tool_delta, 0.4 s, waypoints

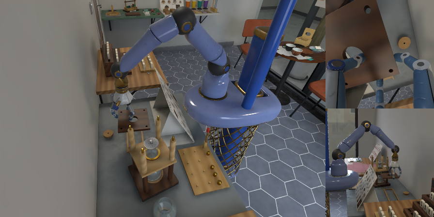R -184 642 715, -2 100 -1, -75 -1 66, 67, tips 0 -41 146, 36 21 146, -37 21 146. Base. Camera 815, 1 64 77, 100 -2 0

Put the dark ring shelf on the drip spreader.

R507452368501499489486t500520494i475485491m525485491
